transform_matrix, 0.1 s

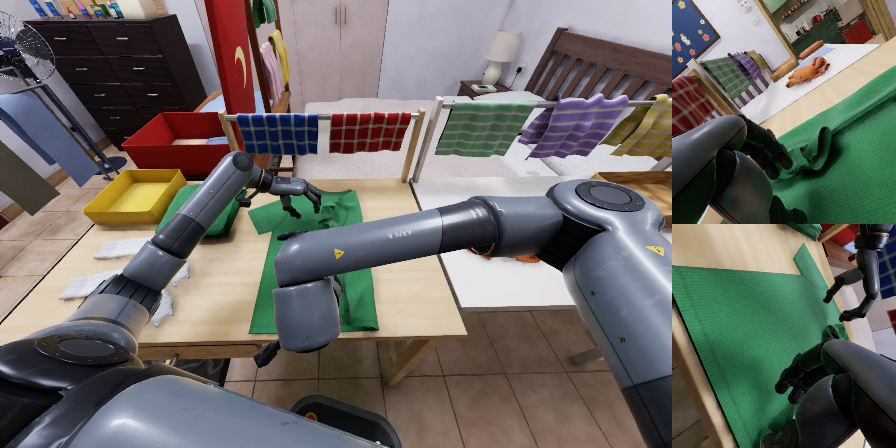R 318 82 832, 10 -37 -92, 81 57 -14, 41, tips 16 18 124, 26 76 125, 6 75 125, -15 76 121. L 589 237 823, 10 -31 -95, -43 84 -32, 42, tips 16 -18 124, 26 -76 125, 6 -76 124, -15 -76 121. Base. Head 15 47. Camera 127 21 1305, 66 18 -73, 26 -97 0
right matrix: -0.576 0.811 0.103 0.318 0.733 0.568 -0.374 0.082 -0.362 -0.140 -0.922 0.832; gripper: 0.041; thumb: 0.016 0.018 0.124; index: 0.026 0.076 0.125; middle: 0.006 0.075 0.125; ring: -0.015 0.076 0.121
left matrix: -0.898 -0.428 0.099 0.589 -0.437 0.845 -0.310 0.237 0.049 -0.321 -0.946 0.823; gripper: 0.042; thumb: 0.016 -0.018 0.124; index: 0.026 -0.076 0.125; middle: 0.006 -0.076 0.124; ring: -0.015 -0.076 0.121
base: 0.000 0.000 0.000
head: 0.262 0.821

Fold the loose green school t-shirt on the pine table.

right matrix: -0.581 0.809 0.090 0.316 0.750 0.575 -0.327 0.085 -0.316 -0.123 -0.941 0.837; gripper: 0.044; thumb: 0.016 0.017 0.124; middle: 0.006 0.077 0.125; ring: -0.015 0.077 0.121
left matrix: -0.898 -0.432 0.087 0.586 -0.439 0.859 -0.263 0.246 0.039 -0.274 -0.961 0.824; gripper: 0.045; thumb: 0.016 -0.016 0.124; index: 0.026 -0.078 0.125; middle: 0.006 -0.078 0.124; ring: -0.015 -0.078 0.121
